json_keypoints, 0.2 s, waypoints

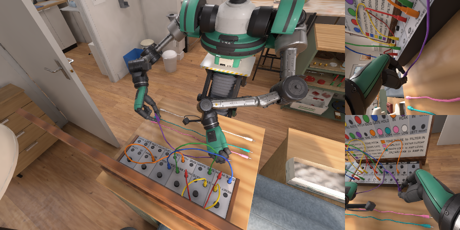R 545 -148 159, -2 68 -74, 96 -19 -20, 0, tips 13 37 125, 16 57 125, 7 44 66, -10 42 59, -21 40 54. L 545 145 47, -8 57 -82, -97 -23 -6, 0, tips 14 -36 123, 16 -59 124, 7 -44 66, -10 -42 58, -22 -40 53. Base. Camera 877 145 635, -57 -37 -73, -46 88 -8
{"right": {"points": [547.4, -229.2, 247.0, 535.6, -146.2, 160.6, 554.7, -150.1, 156.5], "thumb": [12.9, 36.7, 124.6], "index": [15.9, 57.4, 125.3], "middle": [6.9, 43.7, 66.5], "ring": [-10.3, 41.7, 58.9], "little": [-21.4, 40.2, 53.6]}, "left": {"points": [554.7, 76.5, 144.8, 535.3, 142.8, 46.1, 554.9, 147.3, 47.4], "thumb": [14.2, -36.3, 123.4], "index": [15.9, -58.7, 124.2], "middle": [6.8, -44.1, 65.7], "ring": [-10.2, -42.3, 58.3], "little": [-21.9, -40.5, 53.0]}, "base": [0.0, 0.0, 0.000]}

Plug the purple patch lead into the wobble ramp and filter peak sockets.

{"right": {"points": [542.3, -230.3, 243.3, 535.5, -143.5, 160.1, 554.9, -147.4, 156.8], "thumb": [14.3, 43.4, 122.7], "index": [16.9, 50.5, 123.3], "middle": [6.8, 43.7, 66.6], "ring": [-10.6, 42.0, 57.9], "little": [-21.1, 40.5, 52.3]}, "left": {"points": [548.9, 99.4, 189.1, 535.7, 134.4, 74.7, 555.1, 139.1, 75.6], "thumb": [15.3, -40.4, 122.2], "index": [16.0, -54.5, 123.3], "middle": [6.8, -44.3, 66.2], "ring": [-10.2, -42.4, 57.9], "little": [-21.7, -40.3, 53.2]}, "base": [0.0, -0.1, 0.000]}
